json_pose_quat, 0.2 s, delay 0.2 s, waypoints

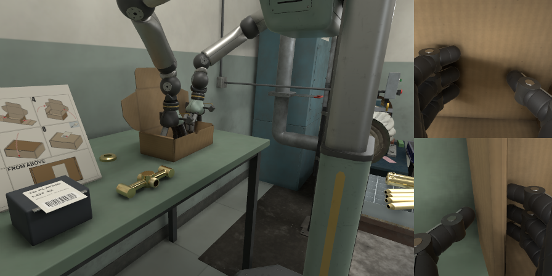R 503 -119 35, -1 21 -98, -2 98 21, 30, tips 0 -18 145, 23 30 147, 0 30 147, -23 30 147. L 480 56 20, 0 0 -100, -1 100 0, 49, tips 0 34 145, 23 -31 146, 0 -32 146, -23 -33 146. Base. Camera -155 791 336, 52 -81 -28, -84 -55 2
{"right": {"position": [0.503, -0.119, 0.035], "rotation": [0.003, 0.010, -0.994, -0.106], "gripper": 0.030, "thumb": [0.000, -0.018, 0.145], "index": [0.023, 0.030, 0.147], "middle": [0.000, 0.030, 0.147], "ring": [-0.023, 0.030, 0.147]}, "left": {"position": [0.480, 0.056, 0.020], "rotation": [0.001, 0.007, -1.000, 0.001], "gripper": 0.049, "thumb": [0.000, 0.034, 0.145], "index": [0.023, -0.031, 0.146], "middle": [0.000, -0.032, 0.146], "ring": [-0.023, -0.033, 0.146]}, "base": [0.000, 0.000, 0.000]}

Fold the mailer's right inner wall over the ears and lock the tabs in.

{"right": {"position": [0.504, -0.122, 0.034], "rotation": [0.004, 0.008, -0.994, -0.105], "gripper": 0.011, "thumb": [0.000, -0.010, 0.145]}, "left": {"position": [0.478, 0.058, 0.013], "rotation": [0.005, 0.007, -1.000, -0.001], "index": [0.023, -0.033, 0.147], "middle": [0.000, -0.032, 0.147], "ring": [-0.023, -0.032, 0.146]}, "base": [0.000, 0.000, -0.001]}
